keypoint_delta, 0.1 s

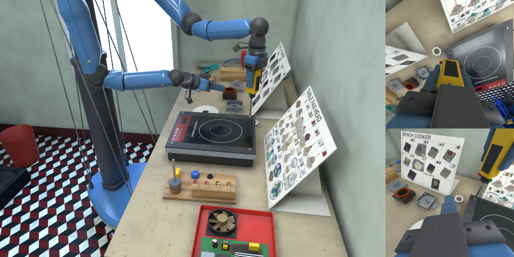R 116 553 1219, 90 36 27, 35 -20 -91, 0. L 241 493 1134, 0 100 0, -70 0 -71, 46. Base. Camera 742, -1 53 85, 100 3 0

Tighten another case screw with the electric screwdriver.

R499500500 L499508500510500508493500491 B500500500
